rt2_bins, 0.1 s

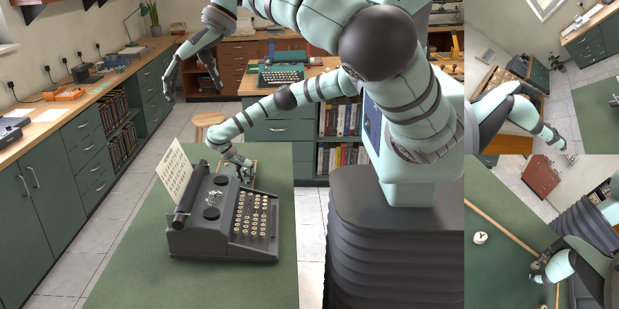R 446 -286 24, 0 0 -100, -98 18 0, 11, tips 13 23 105, 12 56 106, 5 36 62. L 469 240 545, 0 0 -100, -87 -50 0, 81, tips 13 10 103, 18 -89 104, 3 -90 105. Base. Camera 306 888 746, 14 -88 -46, -99 -12 -7

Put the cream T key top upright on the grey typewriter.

0 128 128 128 128 128 128 220 128 128 128 128 128 128 128 128 128 128 128 128 128 128 128 0 128 128 128 128 128 128 128 128 128 128 128 128
